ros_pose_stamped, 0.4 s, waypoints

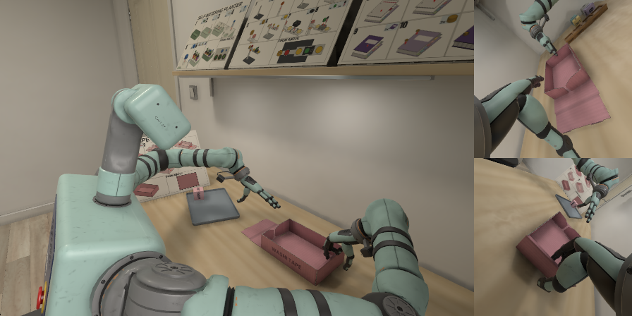R 610 -172 812, 0 0 -100, -11 99 0, 25, tips 13 14 104, 13 65 105, 5 37 63. L 574 148 845, 4 -9 -100, -43 90 -10, 81, tips 13 31 89, 23 -121 81, 3 -126 89. Base. Camera 74 -505 1314, 51 79 -32, 84 -55 -2
right_pose: {position: {x: 0.6102, y: -0.1722, z: 0.8125}, orientation: {x: -0.056, y: 0.998, z: 0.000, w: 0.000}}
right_gripper: {position: 0.0247}
right_thumb: {thumb_x: 0.0126, thumb_y: 0.0136, thumb_z: 0.1041}
right_index: {index_x: 0.0128, index_y: 0.0651, index_z: 0.1053}
right_middle: {middle_x: 0.0048, middle_y: 0.0367, middle_z: 0.0628}
left_pose: {position: {x: 0.5745, y: 0.1485, z: 0.8446}, orientation: {x: -0.222, y: 0.974, z: -0.047, w: 0.009}}
left_gripper: {position: 0.0806}
left_thumb: {thumb_x: 0.0130, thumb_y: 0.0314, thumb_z: 0.0886}
left_index: {index_x: 0.0228, index_y: -0.1206, index_z: 0.0814}
left_middle: {middle_x: 0.0034, middle_y: -0.1260, middle_z: 0.0887}
base: {forward: 0.0000, left: 0.0000, turn_left: 0.000}

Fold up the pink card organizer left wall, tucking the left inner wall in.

right_pose: {position: {x: 0.6044, y: -0.1117, z: 0.8317}, orientation: {x: -0.056, y: 0.998, z: -0.001, w: -0.001}}
right_gripper: {position: 0.0244}
right_thumb: {thumb_x: 0.0127, thumb_y: 0.0135, thumb_z: 0.1041}
right_index: {index_x: 0.0128, index_y: 0.0647, index_z: 0.1050}
right_middle: {middle_x: 0.0047, middle_y: 0.0365, middle_z: 0.0631}
left_pose: {position: {x: 0.5748, y: 0.1553, z: 0.8248}, orientation: {x: -0.088, y: 0.994, z: -0.071, w: 0.005}}
left_thumb: {thumb_x: 0.0126, thumb_y: 0.0306, thumb_z: 0.0893}
left_index: {index_x: 0.0228, index_y: -0.1207, index_z: 0.0812}
left_middle: {middle_x: 0.0034, middle_y: -0.1264, middle_z: 0.0885}
